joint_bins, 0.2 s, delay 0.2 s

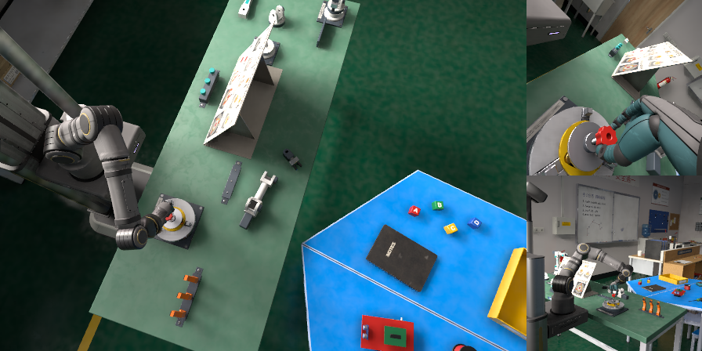R joints -22 46 -69 103 68 96 -146, 415 -97 112, 0 0 -100, 16 99 0, 15, tips 13 19 104, 12 56 106, 5 38 53. Torso joints 511. Base. Camera 786 -222 1212, -10 30 -95, 95 30 0

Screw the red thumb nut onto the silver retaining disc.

131 131 133 127 130 129 127 1 128 128 128 128 128 128 128 128 128 128 128 128 128
